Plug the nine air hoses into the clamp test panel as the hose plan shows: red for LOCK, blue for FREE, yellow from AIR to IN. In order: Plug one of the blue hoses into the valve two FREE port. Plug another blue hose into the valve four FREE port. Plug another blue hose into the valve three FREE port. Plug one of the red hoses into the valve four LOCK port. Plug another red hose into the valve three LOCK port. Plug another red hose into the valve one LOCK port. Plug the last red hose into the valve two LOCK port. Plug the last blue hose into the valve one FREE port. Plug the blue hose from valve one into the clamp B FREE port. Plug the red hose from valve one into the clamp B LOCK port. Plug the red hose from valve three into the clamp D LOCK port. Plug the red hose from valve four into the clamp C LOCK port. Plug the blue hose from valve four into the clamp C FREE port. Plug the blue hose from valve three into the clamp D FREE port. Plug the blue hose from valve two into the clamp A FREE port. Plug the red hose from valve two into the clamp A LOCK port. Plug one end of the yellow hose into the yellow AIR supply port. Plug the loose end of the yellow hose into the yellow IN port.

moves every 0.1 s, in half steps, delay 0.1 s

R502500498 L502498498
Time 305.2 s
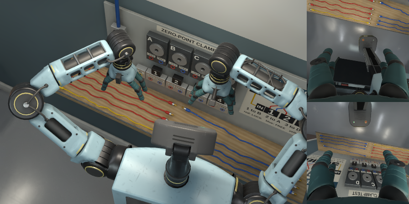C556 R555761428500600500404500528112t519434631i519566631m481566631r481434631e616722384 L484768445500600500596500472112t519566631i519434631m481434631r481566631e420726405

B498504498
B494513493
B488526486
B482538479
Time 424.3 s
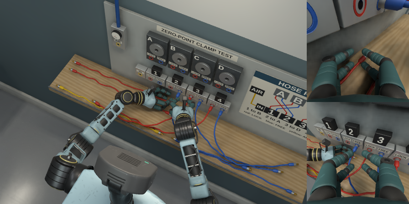C556 R539843476503553585600500496017t519483631i519516631m481517631r481483631e557856368 L527879505588541524526500404016t519516631i519484631m481483631r481516631e435852428

Lt500495500i500506500m500507500r500494500
Lt500495500i500505500m500507499r500493499
Lt500495500i500506500m500507499r500493499
Lt500495500i500506500m500507499r500493499
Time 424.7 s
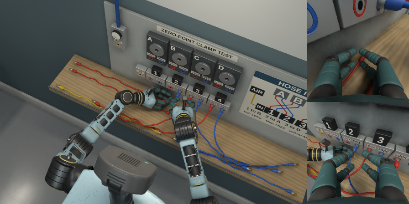C556 R539843476503553585600500496017t519483631i519516631m481517631r481483631e557856368 L527879505588541524526500404002t519509631i519491631m481488632r481512632e435852428

Lt500495500i500506500m500507499r500492499
Lt500494499i500506499m500507499
Lt500494499i500507499m500508499r500491498
Lt500494497i500509496m500508497r500490496
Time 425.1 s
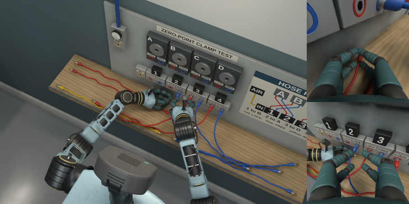C556 R539843476503553585600500496017t519483631i519516631m481517631r481483631e557856368 L527879505588541524526500404000t519506632i519493633m481491632r481511633e435852428

Lt500484491i500525486m500523487r500474486
Lt500473482i500539470m500538472r500459471
L502502499t500467474i500547455m500546457r500451456
L500498500m500545458
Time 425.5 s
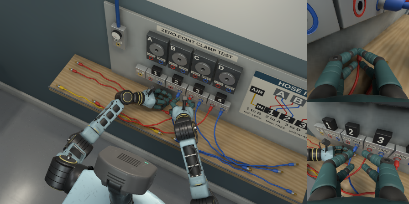C556 R539843476503553585600500496017t519483631i519516631m481517631r481483631e557856368 L527879505588541524526500404000t519504631i519494633m481493632r481511633e435852428

L498492496t500468476m500545458
L489478487500498500500
L479462475500494500500
L462446454502490499500
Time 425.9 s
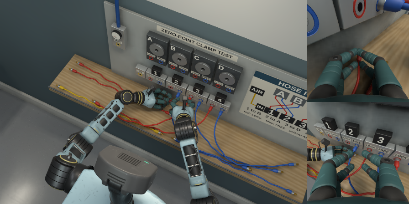C556 R540843476503553585600500496017t519483631i519516631m481517631r481483631e557856368 L527878504588541524526500404000t519502630i519494633m481493632r481510633e434853428

L447436439502486499500
L438430430500482500500
L436432434500478500500
L442438451500470500500
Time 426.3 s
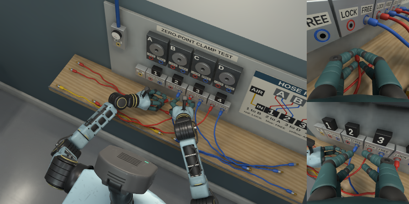C556 R539843476503553585600500496017t519483631i519516631m481517631r481483631e557856368 L519869497586541531534500406000t519502630i519494633m481493632r481510633e421855423

L449446469499464498500
L457452490499458498500
L461458502499454498500
L463460507502452499500
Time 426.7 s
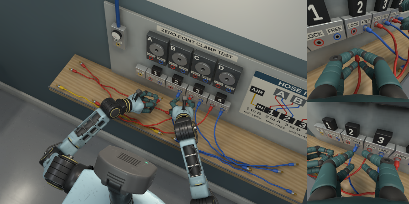C556 R539843476503553585600500496017t519483631i519516631m481517631r481483631e557856368 L510860491579541546550500414000t519502630i519494633m481493632r481510633e413858415

L462460510502450499500
L463460512502450499500
L466464517500452500500
L470470526500458500500
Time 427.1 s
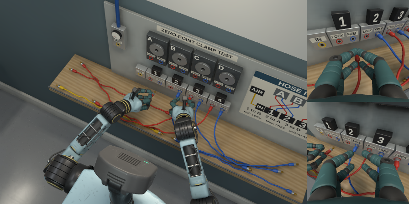C556 R539843476503553585600500496017t519483631i519516631m481517631r481483631e557856368 L504854493564541565571500430000t519502630i519494633m481493632r481510633e418862409

L479478535500466500500
L486486536500476500500
L495494530500484500500
L497496517
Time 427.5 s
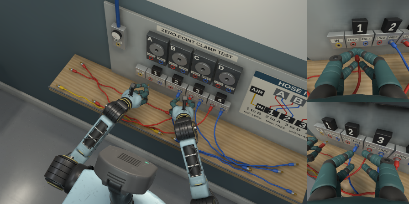C556 R540843476503553585600500496017t519483631i519516631m481517631r481483631e557856368 L499850499550541576584500445000t519502630i519494633m481493632r481510633e425864408

hold
hold
hold
hold
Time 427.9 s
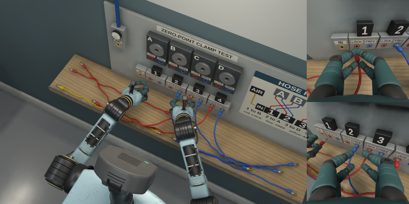C556 R539843476503553585600500496017t519483631i519516631m481517631r481483631e557856368 L499850501547541578586500448000t519502630i519494633m481493632r481510633e427864409

hold
hold
L503500505508512498500
L506502513514524493500
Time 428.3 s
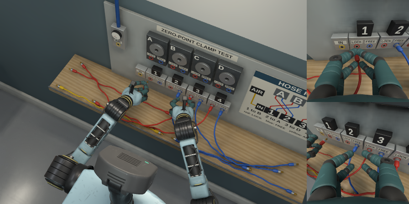C556 R539843476503553585600500496017t519483631i519516631m481517631r481483631e557856368 L499850501547541578586500448000t519502630i519494633m481493632r481510633e427864409

L506502517
L505500515509514496500
L505498511
L507498510
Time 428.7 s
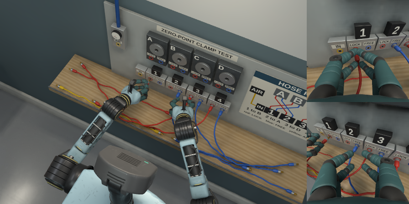C556 R539843476503553585600500496017t519483631i519516631m481517631r481483631e557856368 L500850504556535575580501440000t519502630i519494633m481493632r481510633e423863410

L506498508e500494513
L506498508
hold
hold
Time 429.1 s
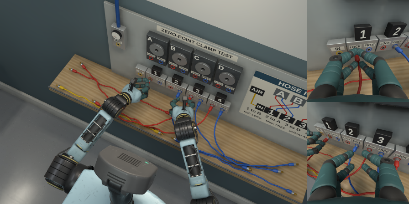C556 R539843476503553585600500496017t519483631i519516631m481517631r481483631e557856368 L501850505557534575579501439000t519502630i519494633m481493632r481510633e423862412

hold
hold
L506500508
L510500515
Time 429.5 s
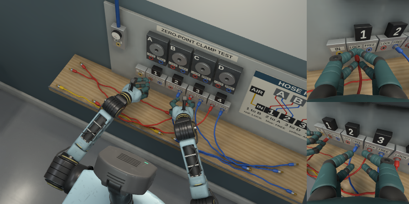C556 R539843476503553585600500496017t519483631i519516631m481517631r481483631e557856368 L501850505557534575579501439000t519502630i519494633m481493632r481510633e423862413

L513500522
L513500527
L512502525
L512502525t500469477i500546456m500544459r500452457
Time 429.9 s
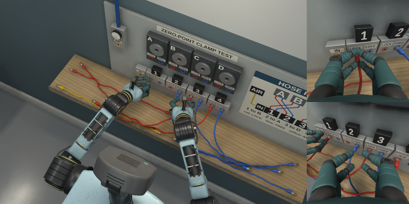C556 R539842475503553585600500496017t519483631i519516631m481517631r481483631e557856368 L502850507557535575579501439000t519502630i519494633m481493632r481510633e424861414

L513504522t500472481i500543463m500541466r500455464
L510502515t500474482i500541466m500539469r500457467
L504500504t500477486i500538472m500535475r500461473
L500500496t500480489i500533478m500531480r500466479
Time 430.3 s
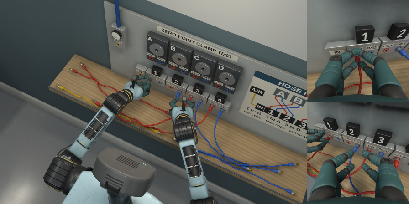C556 R539842475503553585600500496017t519483631i519516631m481517631r481483631e557856368 L503850509557535574579501439000t519503631i519494633m481493632r481510633e425861416

L496498488t500484492i500528483m500525485r500471484
L495498485
L494498487t500482490m500527484r500470483
Li500530481m500528483r500469482
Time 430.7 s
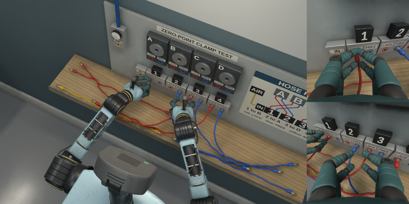C556 R540843476503553585600500496017t519483631i519516631m481517631r481483631e557856368 L502850508557535575579501439000t519504631i519494633m481492632r481510633e424862414

Lt500481489i500531480m500529482r500468481
L498496492t500480488i500532479m500530481r500467480
Lt500479488i500533478m500531480r500466479
Lt500479487i500534477m500532479r500465478
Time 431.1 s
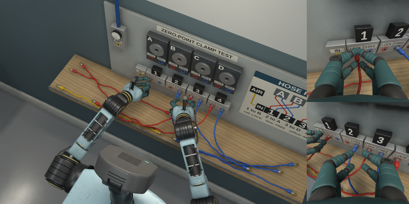C556 R540843476503553585600500496017t519483631i519516631m481517631r481483631e557856368 L502850507557534575579501439000t519503631i519494633m481492632r481510633e424862413

Lt500478487i500535476m500533478r500464477
Lt500477486i500536475m500534477r500463475
Li500536473m500535475r500462474
Lt500476485i500537472m500536474r500461473
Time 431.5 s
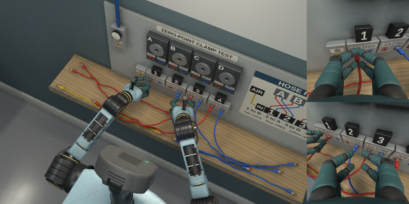C556 R540843476503553585600500496017t519483631i519516631m481517631r481483631e557856368 L502850507557534575579501439000t519503631i519494633m481492632r481510633e424862413

Lt500476484i500538471m500537473r500461472
Lt500475484i500539470m500538472r500460471
Lt500474483i500540469m500538471r500459470
Li500541468m500539470r500458469
Lt500473482i500541466m500540469r500457467
Lt500473481i500542465m500541467r500457466
Lt500472480i500543463m500541466r500456464
Lm500542465
Lt500471479i500544461m500543464r500455462
Li500545460m500543463r500454461
Lt500470478i500545458m500544461r500454460
Lt500470477i500546457m500545460r500453458
Lt500469477i500546456m500545459r500453457
Lt500469476i500547455m500545458
Lr500452457
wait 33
R511498490 L498498496t500473480i500544461m500542464r500456462
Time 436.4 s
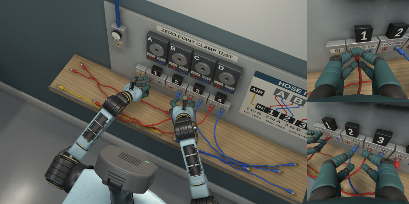C556 R540843476503553585600500496017t519483631i519516631m481517631r481483631e557856368 L502850507557534575579501439000t519502630i519494633m481493632r481510633e424862413

R525498483 L499498498t500488491i500526481m500526482r500472481
R552498470 Lt500507499i500500495m500501496r500497495
R575498458 L501498497t500514501i500490498m500491499r500507498
R591498450e554508451 L501498497m500490500r500507499
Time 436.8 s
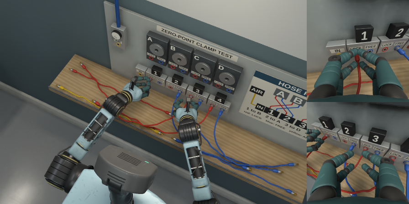C556 R544843473503553585600500496017t519483631i519516631m481517631r481483631e559856366 L502850507557534575579501439000t519506629i519493630m481491631r481511632e424862413

R593498449 L500496496i500491501m500490500r500508499
R579498456 L501494497m500496500r500504500
R558500469 L499490498r500501500
R534500483 L496482493
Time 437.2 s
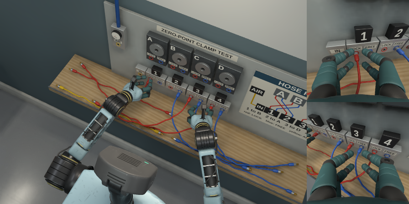C556 R559843466503553585600500496017t519483631i519516631m481517631r481483631e567858358 L502850507557534575579501439016t519516631i519484631m481482631r481518631e424862413

L497472486500504500500t500495500i500504500m500504500r500496500
L505472478500510500500
L514474471498520501500t500495500i500504500m500504500r500496500
L526484463498530501500t500497500i500504500m500504500r500496500
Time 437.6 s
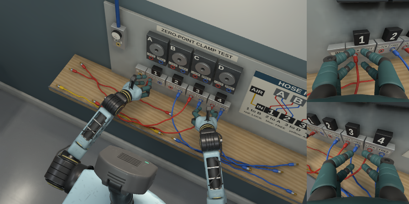C556 R561843464503553585600500496017t519483631i519516631m481517631r481483631e569858356 L502846505559534573577501437010t519512631i519487631m481485631r481515631e423861414

L534492456498540501500m500504500r500496500e461474526
L540498451498544501500t500497499i500504499m500504499r500496499e461472529
L541500448497548504500t500489495i500515493m500514493r500486493e464470531
L543500447497548504500t500497499i500504499m500504499r500496499e476472532
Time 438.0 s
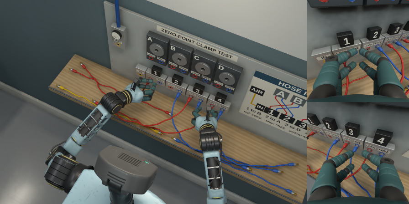C556 R562843464503553585600500496017t519483631i519516631m481517631r481483631e569858356 L508845498572535559563501422003t519509631i519491630m481490630r481511630e418858417

L543500447497550504500t500503502i500497502m500498502r500501502
L544500449496550502500t500504502i500496502m500496503
L542504450496550502500
L541516457496548502500
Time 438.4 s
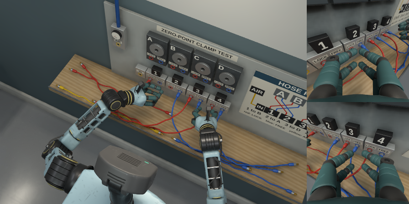C556 R562843464503553585600500496017t519483631i519516631m481517631r481483631e569858356 L516845489585538537540501408003t519510631i519491631m481490631r481509631e415854422

L536532469498546501500
L530562488499544503500
L521588503499540503500t500505500i500494500m500494500r500506500
L518604513499532503500t500506500i500493500m500493500r500507500
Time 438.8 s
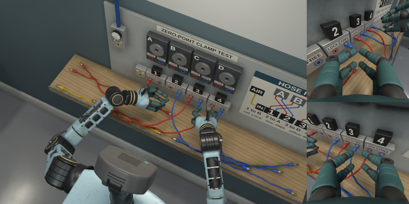C556 R561843464503553585600500496017t519483631i519516631m481517631r481483631e569858356 L522852485591539514515500401004t519510631i519490631m481490631r481510631e417852426

L513606518500524500500m500494500
L509588513
L507564510
L502536504
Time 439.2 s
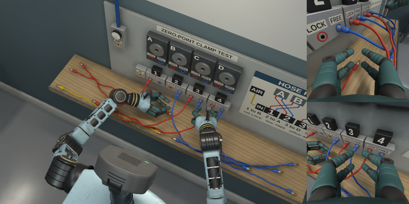C556 R562843465503553585600500496017t519483631i519516631m481517631r481483631e569858356 L524868487592539502502500400017t519516631i519484631m481484631r481516631e425853427

hold
hold
hold
hold
L500504504
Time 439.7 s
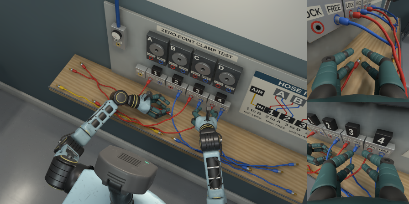C556 R561843464503553585600500496017t519483631i519516631m481517631r481483631e569858356 L524872488592539502502500400017t519516631i519483631m481483631r481517631e426854426

L499512512499500503500
L500520518
L498528519
L498530514
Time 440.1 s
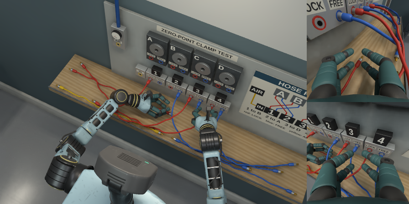C556 R562843464503553585600500496017t519483631i519516631m481517631r481483631e569858356 L524874490592540502502500400017t519516631i519483631m481483631r481517631e428853427

L497528508
L498524501
L499518498
L499512498
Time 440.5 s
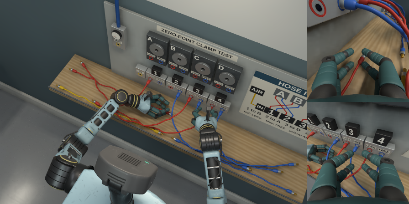C556 R562843464503553585600500496017t519483631i519516631m481517631r481483631e569858356 L524879492591540502502500400017t519516631i519483631m481483631r481517631e430853427

hold
hold
Lt500494500i500505500m500505500r500494500
hold
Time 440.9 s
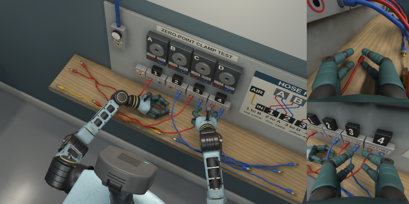C556 R561843464503553585600500496017t519483631i519516631m481517631r481483631e569858356 L524879492591540502502500400017t519516631i519483631m481483631r481517631e430853427

Lt500494500i500505500m500505500
Lt500494500i500505500m500506500r500493499
Lt500494500i500505500m500505500r500492499
Lt500494500i500505500m500506500
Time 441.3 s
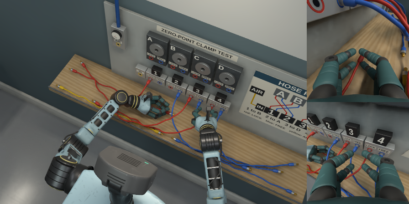C556 R561843464503553585600500496017t519483631i519516631m481517631r481483631e569858356 L524879492591540502502500400003t519508632i519489631m481489631r481513632e430853427

Lt500494500i500505500m500506500r500498499
Lt500494500i500505500m500507500
Lt500495499i500506499m500507499
Li500508499m500508499
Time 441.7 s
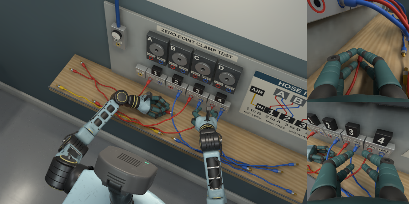C556 R561843464503553585600500496017t519483631i519516631m481517631r481483631e569858356 L524879492591540502502500400000t519504633i519491632m481493632r481513632e430853427

hold
Lt500489494i500516492m500515492r500484493
Lt500478486i500532479m500531479r500467481
L500502496t500468476i500543462m500542462r500454465
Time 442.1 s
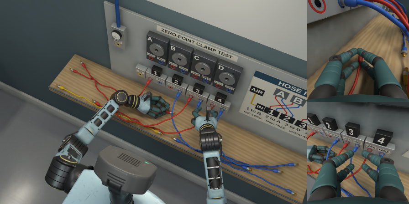C556 R561843464503553585600500496017t519483631i519516631m481517631r481483631e569858356 L524879492591540502502500400000t519503632i519492633m481495632r481514632e430853427

L500498496t500467474i500546457m500544457r500452460
L497490495m500544457
L495472489500496500500
L491450482500490500500
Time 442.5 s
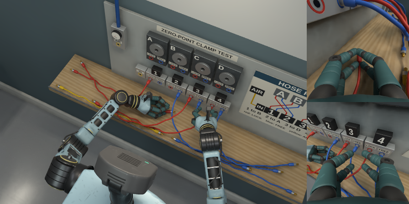C556 R562843465503553585600500496017t519483631i519516631m481517631r481483631e569858356 L524879492591541502502500400000t519501631i519493633m481495632r481513632e430853427

L486426471500478500500
L485414465501468502500
L486418467500460500500
L490430471501456497500
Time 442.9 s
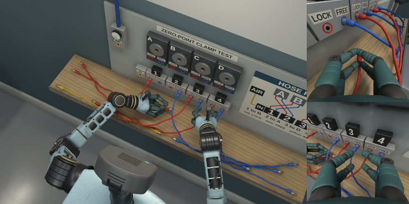C556 R561843464503553585600500496017t519483631i519516631m481517631r481483631e569858356 L521868488590542514515500401000t519501631i519493633m481495632r481513632e422854424

L495448480501454497500
L497458486501452497500
L499464489499452498500
L498466492499450498500
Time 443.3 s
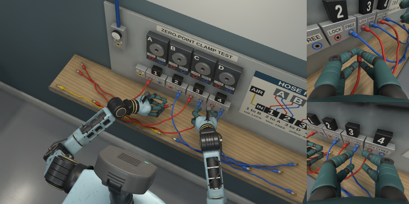C556 R561843465503553585600500496017t519483631i519516631m481517631r481483631e569858356 L520859486583541537540501408000t519501631i519493633m481495632r481513632e416856420

L496468493500448500500
L497470495502448499500
L497470495502448499500
L499470498502450499500
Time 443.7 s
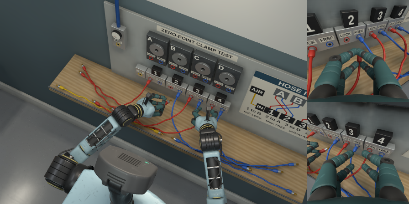C556 R561843464503553585600500496017t519483631i519516631m481517631r481483631e569858356 L519854485570541558564500423000t519501631i519493633m481495632r481513632e423862412

L505476506500452500500
L510482515500460500500
L513488522500470500500
L512494521500480500500
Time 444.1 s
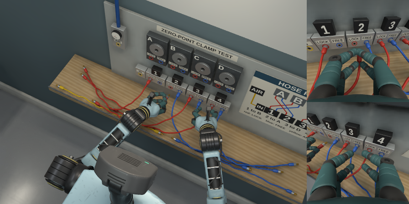C556 R562843464503553585600500496017t519483631i519516631m481517631r481483631e569858356 L520850487554540574581500441000t519501631i519493633m481495632r481512632e436866406

L509496513e525494510
hold
hold
hold
